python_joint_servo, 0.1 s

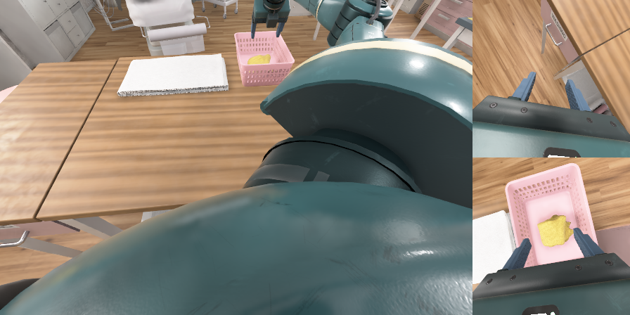R joints 81 80 -72 53 72 -69 -157, 442 -768 963, 31 -38 -87, -76 -65 1, 85. L joints 92 69 -96 139 55 -76 -105, 419 234 940, 57 -1 -82, 0 -100 2, 60. Torso joints 348. Base. Head -54 54. Camera 72 -59 1266, 34 -47 -81, -81 -58 0
right.servo_j([1.408, 1.397, -1.265, 0.920, 1.252, -1.196, -2.732])
right.gripper.move(0.085)
left.servo_j([1.614, 1.208, -1.667, 2.426, 0.962, -1.319, -1.826])
left.gripper.move(0.060)
torso.move(0.348)
base.move(0.000, 0.000, 0.000)
head.move(-0.950, 0.948)

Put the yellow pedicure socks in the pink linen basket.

right.servo_j([1.405, 1.412, -1.265, 0.954, 1.253, -1.201, -2.718])
head.move(-0.948, 0.948)
